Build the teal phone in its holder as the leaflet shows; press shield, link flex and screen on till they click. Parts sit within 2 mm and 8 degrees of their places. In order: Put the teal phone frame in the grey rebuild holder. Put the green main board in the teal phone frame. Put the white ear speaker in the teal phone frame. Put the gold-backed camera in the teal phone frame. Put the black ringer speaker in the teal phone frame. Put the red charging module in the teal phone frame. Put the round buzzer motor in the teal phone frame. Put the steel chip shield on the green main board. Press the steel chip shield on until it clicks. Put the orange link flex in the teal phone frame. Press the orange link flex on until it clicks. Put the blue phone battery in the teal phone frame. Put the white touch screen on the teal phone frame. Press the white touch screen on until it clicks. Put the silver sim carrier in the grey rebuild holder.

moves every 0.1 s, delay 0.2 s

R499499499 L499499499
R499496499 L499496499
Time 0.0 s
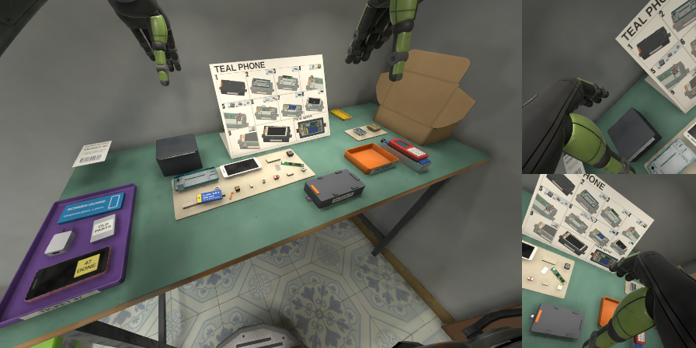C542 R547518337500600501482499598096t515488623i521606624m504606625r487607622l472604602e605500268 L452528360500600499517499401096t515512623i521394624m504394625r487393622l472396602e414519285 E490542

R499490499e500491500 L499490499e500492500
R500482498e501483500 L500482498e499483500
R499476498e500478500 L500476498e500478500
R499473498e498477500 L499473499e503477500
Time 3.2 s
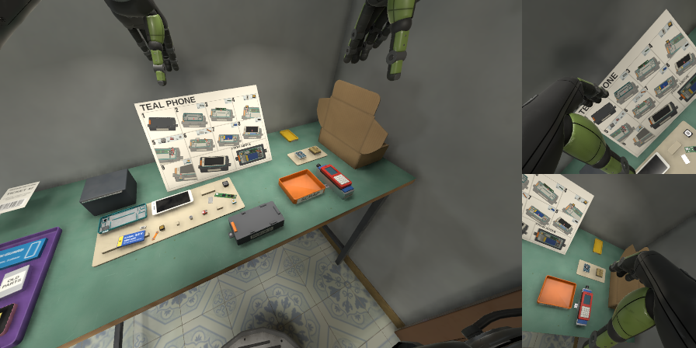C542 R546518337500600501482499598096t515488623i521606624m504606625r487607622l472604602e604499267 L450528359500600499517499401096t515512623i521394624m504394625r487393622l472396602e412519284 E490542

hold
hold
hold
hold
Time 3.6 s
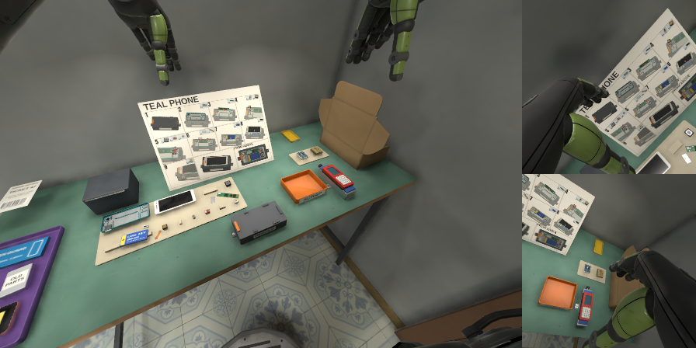C542 R547518337500600501482499598096t515488623i521606624m504606625r487607622l472604602e605500267 L452528360500600499517499401096t515512623i521394624m504394625r487393622l472396602e414518285 E490542

hold
L498499498
Lr500502500
Li501500500m501500500r500520501l501508504
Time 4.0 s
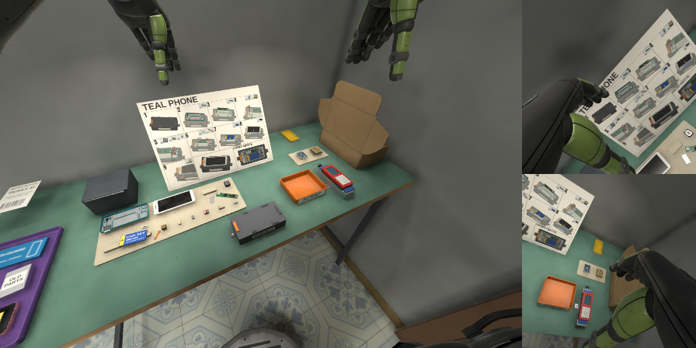C542 R547518337500600501482499598096t515488623i521606624m504606625r487607622l472604602e605500268 L452528360500600499517499401096t515512623i521394624m504394625r487393622l472396602e414518285 E490542

L500499499i502500500r501551487l503537506
Li502500500m502500500r502562458l507561486
Lr502542447l506553460
Lr502516462l505527456
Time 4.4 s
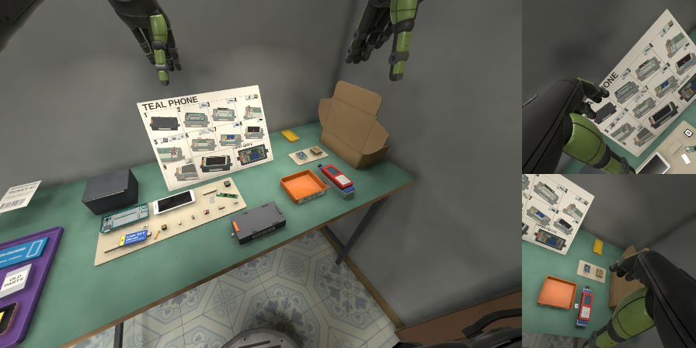C542 R547518337500600501482499598096t515488623i521606624m504606625r487607622l472604602e605500267 L452528360500600499517499401096t515512623i523395624m505394625r488445607l474435607e414518285 E490542

Lr501502486l501504474
Lr500500498l500500491
L499500498t500495501i501507501m500506500r500499496l500499494
L495505496t500488501i501515501m500512500l500500496
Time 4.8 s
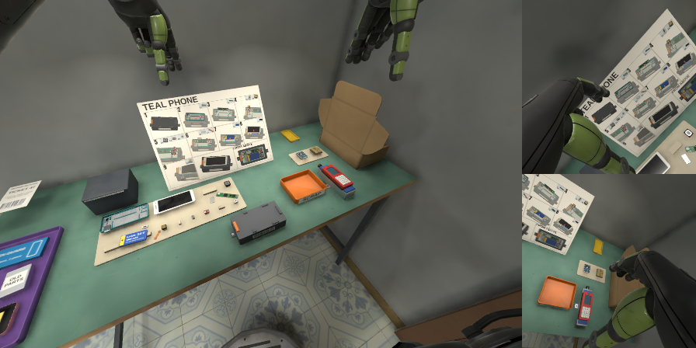C542 R547518337500600501482499598096t515488623i521606624m504606625r487607622l472604602e605500267 L452528360500600499517499401096t515512623i523394624m506394625r490461570l479461564e414518285 E490542

L489513493t500487501i500514501m500512500
L483522490500499500500t500489500i500504500m500511500
L478530488500497500500t500495500i500503500m500505500
L474537485500494500500i500501500m500501500
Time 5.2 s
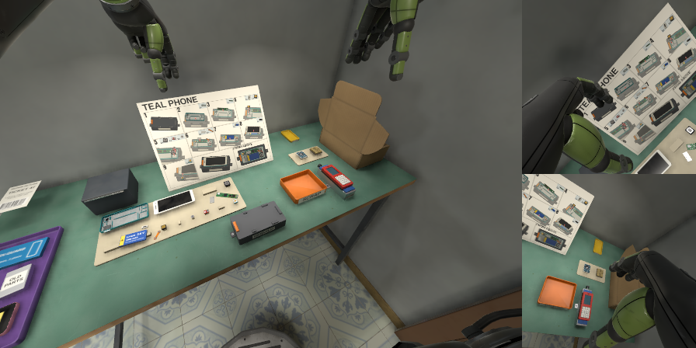C542 R547518337499600501482499598096t515488623i521606624m504606625r487607622l472604602e605500267 L448534357500600499518499402076t515499624i524409626m506407625r490460566l479461560e407523283 E490542

L472542483500491500500t500491500i500506500m500503500r500500499l500500499
L470543482500490500500t500499500i500499500m500501500r499500500l501500500e468522481
L469542482500491500500t500492500i500503500m500504500r500500499l500500499
L469542483500491500500t500503500i500499500m500501500r500500501l500500501
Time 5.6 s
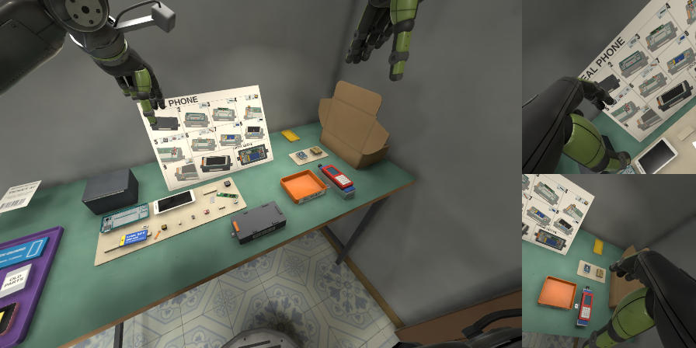C542 R547518337500600501482499598096t515488623i521606624m504606625r487607622l472604602e606500267 L436552350500600500529500404066t515492624i524412626m506411625r490460566l479461559e393533276 E490542

L470542483500492500500
L470543483500493500500m500499500
L471543483500494500500
L472544484500495500500l500500499e481519473
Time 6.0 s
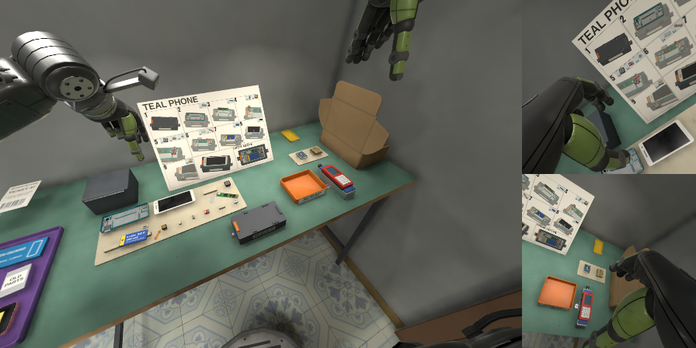C542 R547518337500600501482499598096t515488623i521606624m504606625r487607622l472604602e606500268 L423571343500600500541500409068t515494624i524411626m506412625r490460566l478461560e382544266 E490542

L475545485500497500500e483517472
L479547487
L482549490500499500500
L488544494
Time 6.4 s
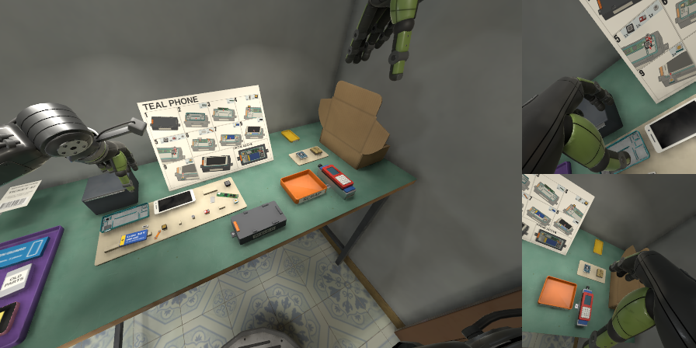C542 R547518337500600501482499598096t515488623i521606624m504606625r487607622l472604602e605500268 L412592336500600500545500411069t515495624i524411626m506411625r490460566l478461559e374552255 E490542

L494536496
L498525497
L499515498
L498508499
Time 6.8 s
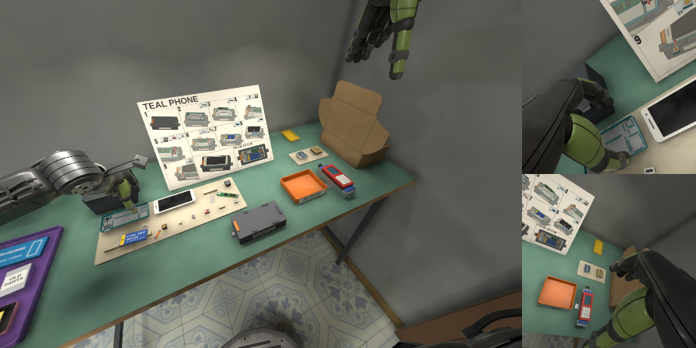C542 R547517337500600501482499598096t515488623i521606624m504606625r487607622l472604602e605500268 L408608335500600500546500411069t515495624i524411626m507411625r490460566l478461559e373558251 E490542

hold
L499500499
R500499499
hold
L501502498
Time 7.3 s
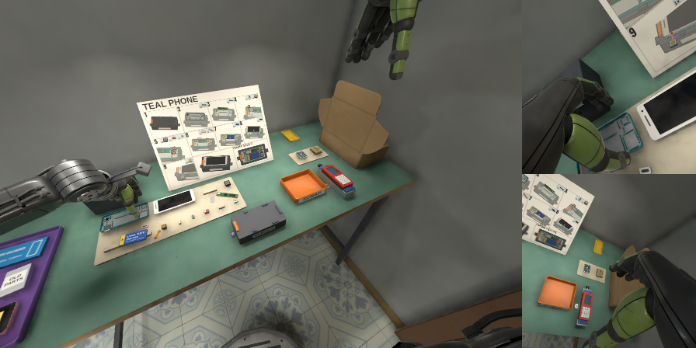C542 R547518337500600501482499598096t515488623i521606624m504606625r487607622l472604602e605500268 L408611335500600501545501411069t515495624i524411626m507411625r490460566l478461559e372559250 E490542

L503505498m499499500
L503507498
L501506499m499500500
L501503499
hold
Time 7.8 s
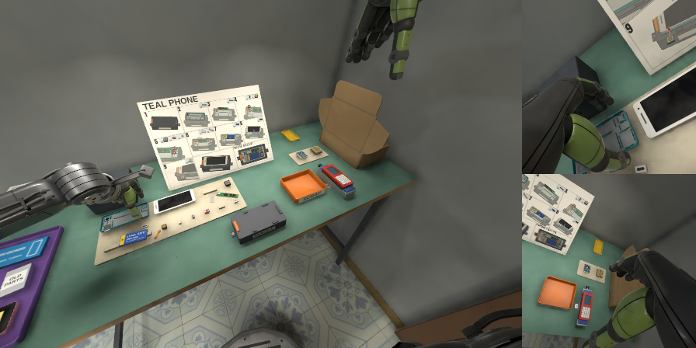C542 R547518337500600501482499598096t515488623i521606624m504606625r487607622l472604602e605500268 L409613334500600500546500411069t515495624i524411626m506411625r490460566l478461559e373560251 E490542

L500500499
hold
Li500499500
L501499499t500494500i500502500m500503500r500500499
L502500499t500487500i499506500m500506500r500500497l501499498
L502502499t501479499i499510500m500510499
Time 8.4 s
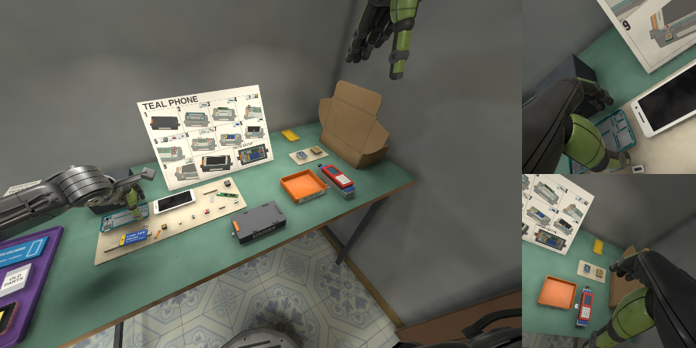C542 R547518337500600501482499598096t515488623i521606624m504606625r487607622l472604602e605500268 L409614334500600500546500411069t515495624i524411626m506411625r490460566l478461559e373560251 E490542

L501503499t500504500i500499500m500499500r500500501l500500501
L500503499
L500504499
L500504499
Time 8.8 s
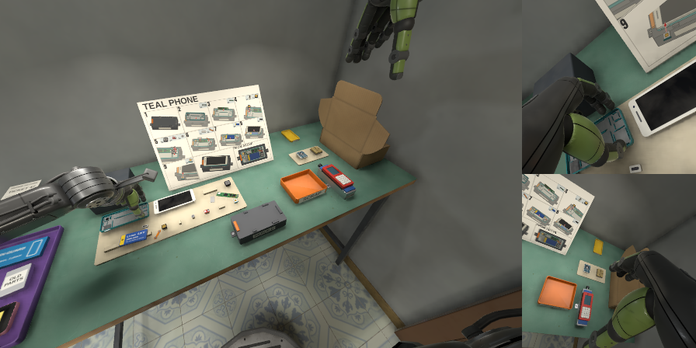C542 R547518337500600501482499598096t515488623i521606624m504606625r487607622l472604602e605500268 L410616334500600500546500411054t516484625i523416626m506416625r490460565l479461559e373561251 E490542

L500504499l501500500e500499500
L501504499e501498502
L501504500
L500505499
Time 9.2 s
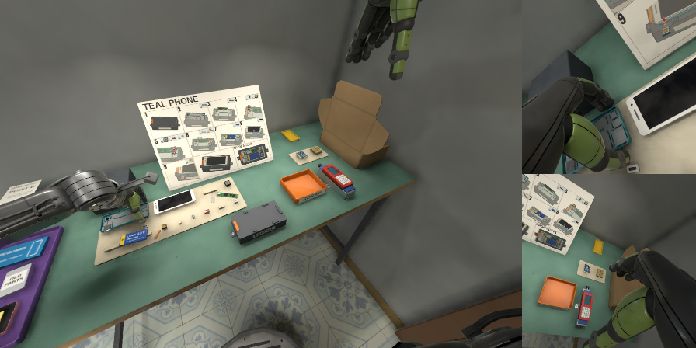C542 R547518337500600501482499598096t515488623i521606624m504606625r487607622l472604602e606500268 L409618334500600500546500411066t515493625i523412626m506412625r490460566l479461560e373561252 E490542

L500504499
L500499499
hold
hold
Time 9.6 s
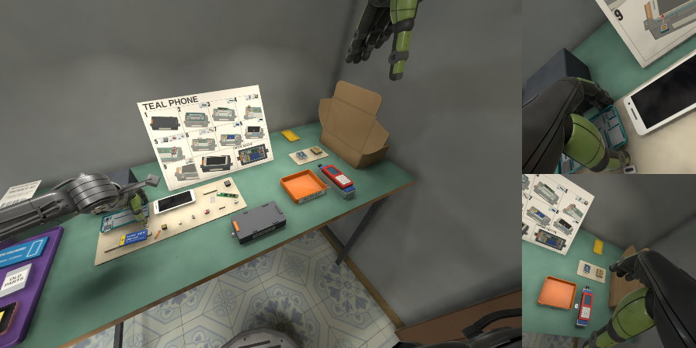C542 R547518337500600501482499598096t515488623i521606624m504606625r487607622l472604602e605500268 L410620334500600500546500411066t515494624i524412626m506412625r490460566l479461560e373562252 E490542

hold
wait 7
L501499498
hold
hold
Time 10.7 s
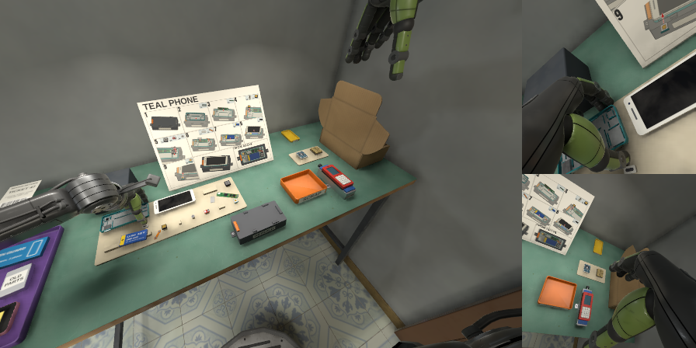C542 R547518337500600501482499598096t515488623i521606624m504606625r487607622l472604602e605500268 L410619334500600500546500411066t515494624i524412626m506412625r490460566l479461560e373562252 E490542

Lt500501500
hold
L500498499t500496500i500504500m500505500
L501496499
L501494500500501501500t500496500i500504500m500505500
L501495500t500496500i500504500m500505500
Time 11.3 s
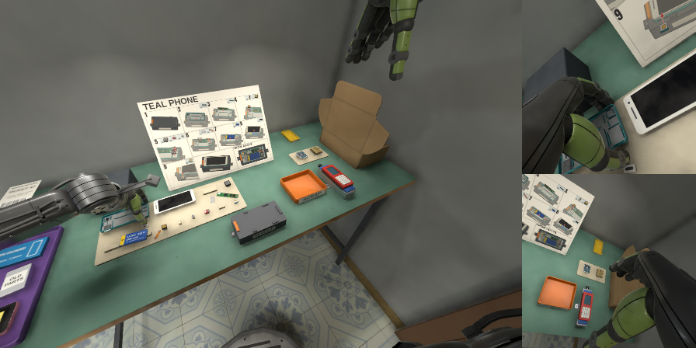C542 R547518337500600501482499598096t515488623i521606624m504606625r487607622l472604602e606500268 L410619334500600500546500411060t515491625i523415626m506416625r490460566l479461560e373562251 E490542

Lt500496500i500504500m500505500
Lt500501500i500504500m501500500
Lt500499500i500500499m500501500
Lt500494500i500501500m500503500r500500499l500500499
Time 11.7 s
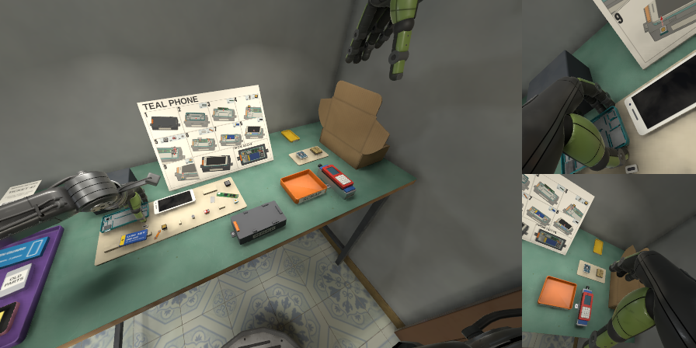C542 R547518337500600501482499598096t515488623i521606624m504606625r487607622l472604602e606500268 L410618334499600500545500411057t515490625i524419626m506418626r490460566l479461560e373561252 E490542

Lt500489499i500502500m500505499r500500497l500500497
Lt500490499i500503500
Li500505500m500506499r500500497l501500497
Lr500500497l501499498
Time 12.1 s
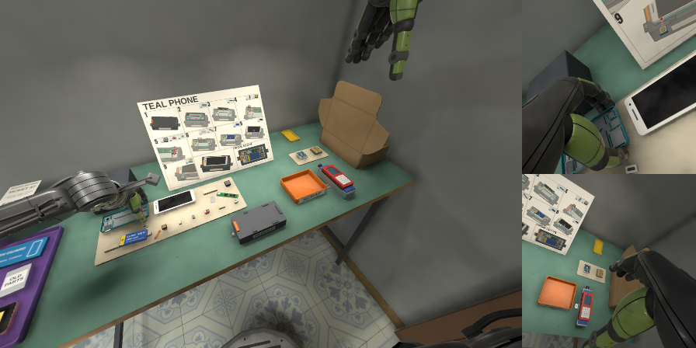C542 R547518337500600501482499598096t515488623i521606624m504606625r487607622l472604602e606500268 L410618334499600500545500411055t515489624i524418626m506418626r490460564l479461557e373561252 E490542

Lr500500497l501499498
L500497499r500500497l500500498
L501490499
L504482499m500505499r500499497l500500498
L514476498
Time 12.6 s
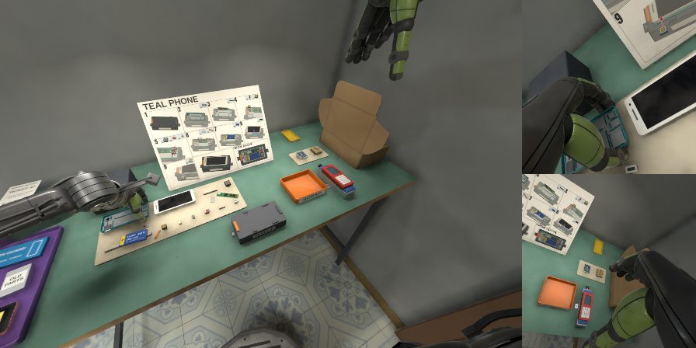C542 R547518337500600501482499598096t515488623i521606624m504606625r487607622l472604602e606500268 L410617334500600500545500411055t515489624i524419626m506419626r490460560l479460554e373561252 E490542

L527473498
L541474498r500499498l500499498
L550478498e517491534
L555482498e523491539
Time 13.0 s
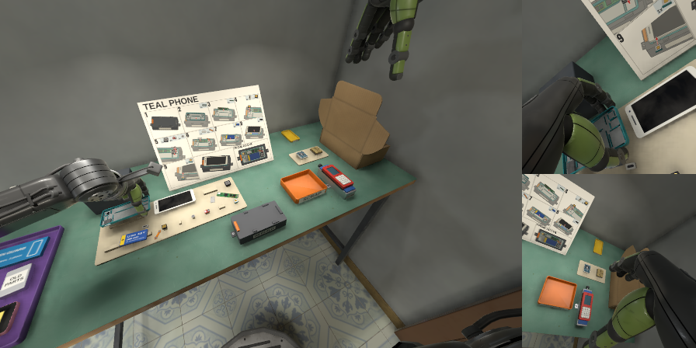C542 R547518337500600501482499598096t515488623i521606624m504606625r487607622l472604602e606500268 L418607334500600500545500411055t515489624i524419626m506419626r490459558l479460553e376558259 E490542

L555485497500500500500t501490500r499499499l500499499e526492538
L556488497e532494540
L555491497e536496539
L556492497e540494537
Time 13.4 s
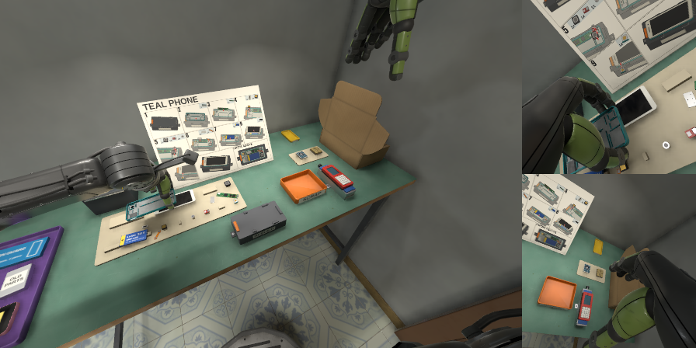C542 R547518337500600501482499598096t515488623i521606624m504606625r487607622l472604602e605500268 L442600333499600500545501411055t515489624i524419626m506419626r490458556l478459551e388554276 E490542

L556495497500501499500e542493533
L556497497e545484529
L555497497e549474525
L555500497e552481522
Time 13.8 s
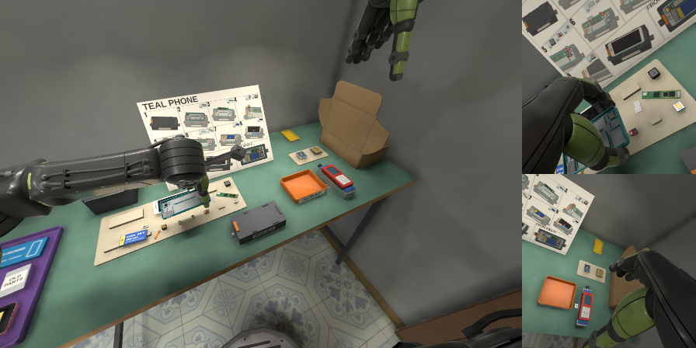C542 R547518337500600501482499598096t515488623i521606624m504606625r487607622l472604602e605500268 L467597333500600500544500410055t516489625i524419626m506419626r490458556l478458550e407550291 E490542

L555503497e553495519
L555507497e554505516
L552511497e550507511
L543514497
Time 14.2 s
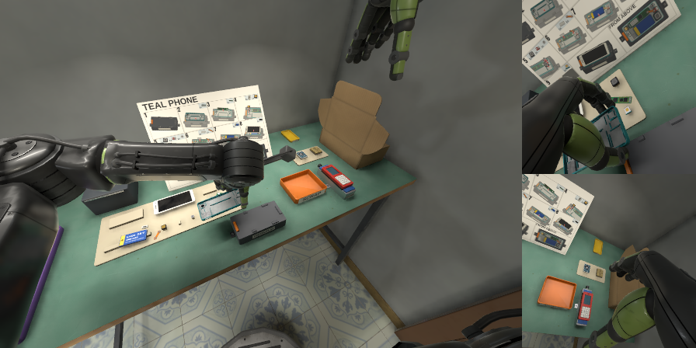C542 R547518337500600501482499598096t515488623i521606624m504606625r487607622l472604602e605500268 L492599332499600500545500411055t516489625i524419626m506419626r490458556l478458550e430546300 E490542

L532516497
L518514498
L507512499500501500500e507513501
L501506500e503512501
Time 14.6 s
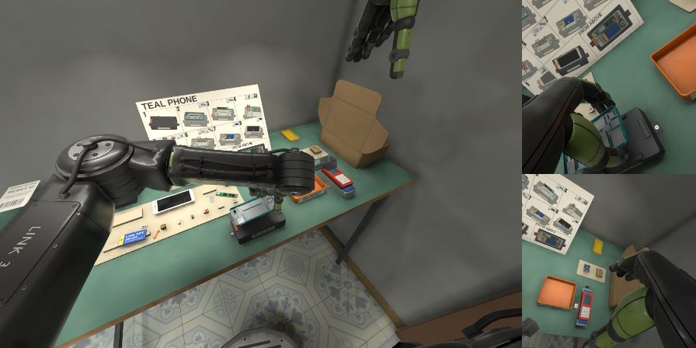C542 R547517337500600501482499598096t515488623i521606624m504606625r487607622l472604602e604500268 L509605331500600500545500410055t516489625i524419626m506419626r490458556l478458550e444550302 E490542

Le500504500
hold
L499500498
hold
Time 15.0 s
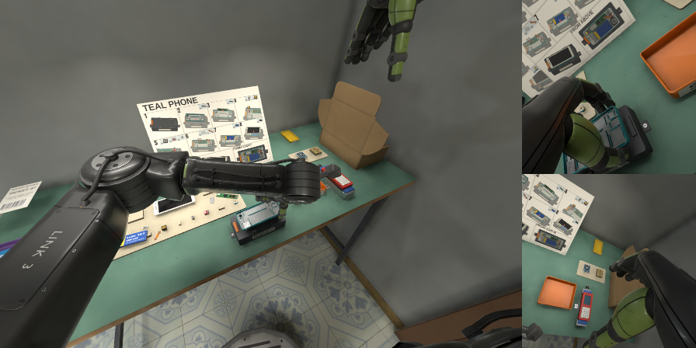C542 R547517337500600501482499598096t515488623i521606624m504606625r487607622l472604602e604500267 L510608331499600500544500410055t516489625i524419626m506419626r490458556l478458550e445552302 E490542

hold
L498499499
L498499499
hold
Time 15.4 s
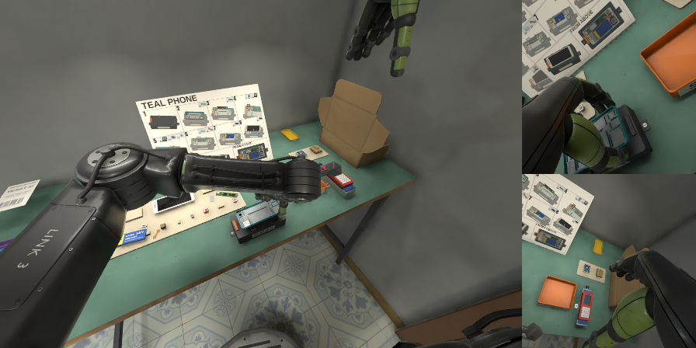C542 R547517337500600501482499598096t515488623i521606624m504606625r487607622l472604602e604499268 L510607331499600500544500410055t516489625i524419626m506419626r490458556l478458550e445552302 E490542

hold
L498501498
L497504497499499499500
L497504498
L498503499500500500500
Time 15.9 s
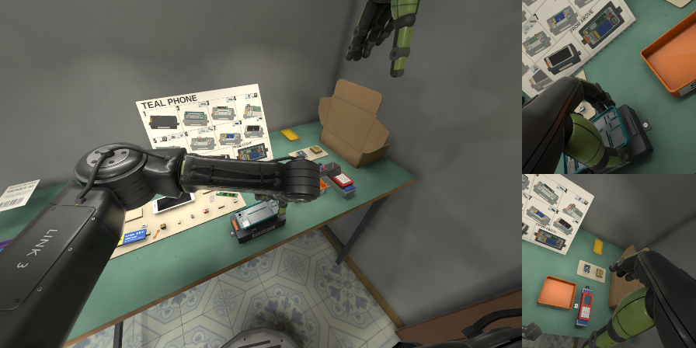C542 R547517337500600501482499598096t515488623i521606624m504606625r487607622l472604602e604499268 L510608331500600500544500410055t516489625i524419626m506419626r490458556l478458550e444553302 E490542

hold
hold
hold
hold
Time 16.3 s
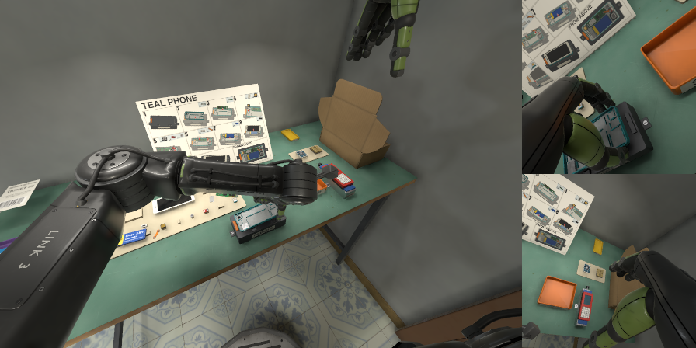C542 R547517337500600501482499598096t515488623i521606624m504606625r487607622l472604602e604499268 L509609331500600499544499410055t516489625i524419626m506419626r490458556l478458550e444553302 E490542

hold
L500500499
L500501499
L499502499
L499502499
L499501499
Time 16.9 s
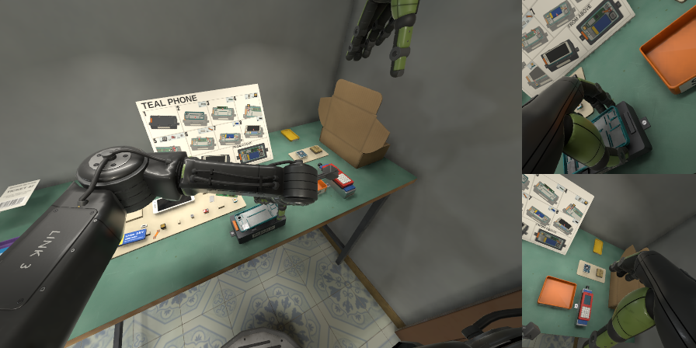C542 R547517337500600501482499598096t515488623i521606624m504606625r487607622l472604602e604499268 L509610331500600499544499410055t516489625i524419626m506419626r490458556l478458550e444554302 E490542

L499501499
L499499499
hold
hold
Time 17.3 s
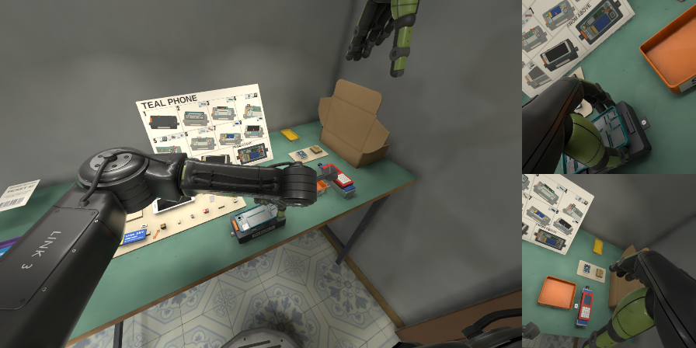C542 R547517337500600501482499598096t515488623i521606624m504606625r487607622l472604602e604499268 L509610331500600499544499410055t516489625i524419626m506419625r490458556l478458550e444554302 E490542

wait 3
Lt500495500i499502500m500502500
Lt500501500i500501500m500501500
Lt500502500i500498500m500498500
Lt500504500i500495500m500495500
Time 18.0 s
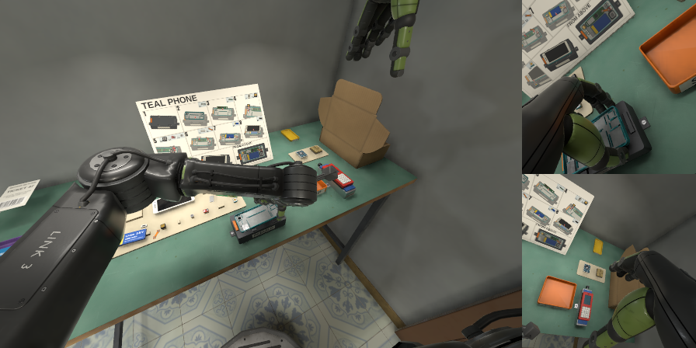C542 R547517337500600501482499598096t515488623i521606624m504606625r487607622l472604602e604499268 L509610331500600499544499410056t516490625i524419626m506419625r490458556l478458550e444554302 E490542

Lt500504500i500494500m500495500
Lt500503500i500496500m500496500
Lt500501500i500498500m500497500r500501502l500501501
Lr500501504l500501503
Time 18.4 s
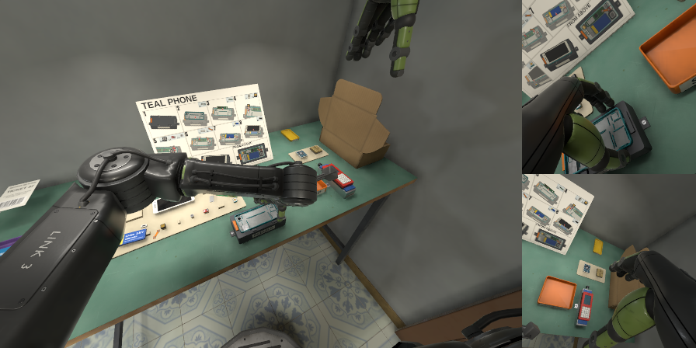C542 R547517337500600501482499598096t515488623i521606624m504606625r487607622l472604602e604499268 L509610331500600499544499410065t516494625i524414626m506414625r490458556l478458550e444554302 E490542

L500497498m500499500r500501507l501502506
L499495499r500501506l500501504
L499489499l500500502
L499482499r500501503l500500502
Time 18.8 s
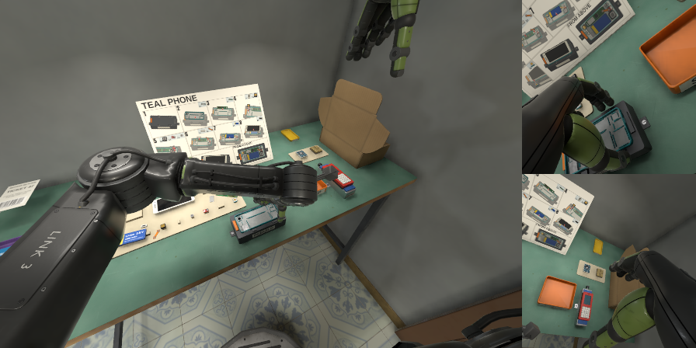C542 R547517337500600501482499598096t515488623i521606624m504606625r487607622l472604602e604499268 L509610331500600499544499410067t515494625i524413626m506412625r490459562l478460556e444554302 E490542

L499482498r500500502
Lr500500502
L499497499l501500502
hold
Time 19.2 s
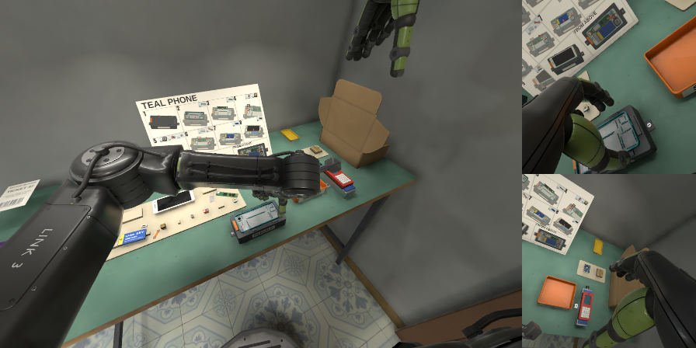C542 R547517337500600501482499598096t515488623i521606624m504606625r487607622l472604602e604499268 L509604331500600499544499410067t515494625i524413626m506412625r490460565l478460557e444551302 E490542

hold
Li500499500m500501500
Lt500504500i498494500m499513496
Lt500510500i495488500m498534480
Lt499515499i493484499m499539462
Lt500514498i494488498m501528459l500501501
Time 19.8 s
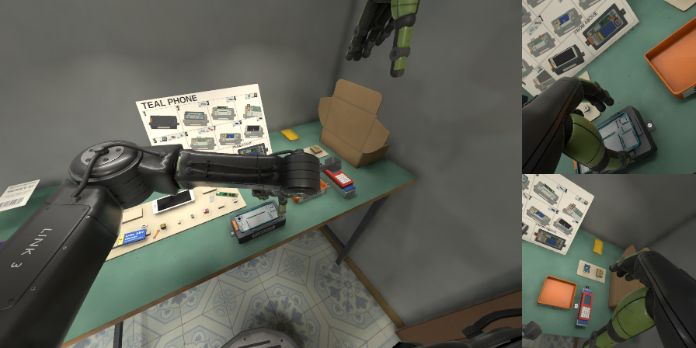C542 R547517337500600501482499598096t515488623i521606624m504606625r487607622l472604602e604499268 L509604331500600499544499410066t515496625i523409626m506421623r490460566l479460559e444551302 E490542

Li496494498
hold
Lm500501494
hold
